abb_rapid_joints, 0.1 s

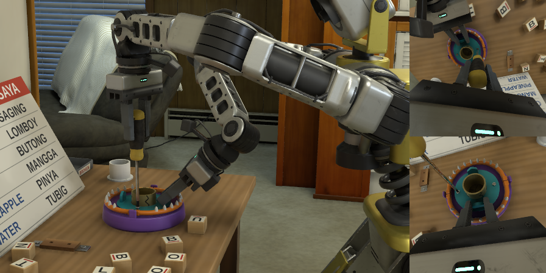R joints 102 3 -118 116 -130 90 132, 429 -11 51, 72 -15 -68, -21 -98 0, 26. L joints 114 10 -104 71 116 -91 18, 486 23 197, -2 1 -100, 64 77 0, 32. Torso joints 310. Base. Camera 366 1322 522, -1 -97 -25, -100 1 1
T_ROB_R: MoveAbsJ [101.9,3.3,-118.2,115.7,-129.6,89.8,132.2], vmax, fine, tool0;
T_ROB_R: g_MoveTo 26.4;
T_ROB_L: MoveAbsJ [113.9,10.2,-103.6,71.3,115.8,-90.7,18.3], vmax, fine, tool0;
T_ROB_L: g_MoveTo 31.6;
Set_torso [310.0];
Set_base [0.0,0.0,0.0];

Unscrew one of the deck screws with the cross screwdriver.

T_ROB_R: MoveAbsJ [101.9,3.5,-118.1,115.6,-129.5,89.5,131.9], vmax, fine, tool0;
T_ROB_R: g_MoveTo 16.4;
T_ROB_L: MoveAbsJ [115.9,10.1,-106.9,71.4,119.2,-88.3,46.2], vmax, fine, tool0;
T_ROB_L: g_MoveTo 21.7;
Set_torso [308.1];
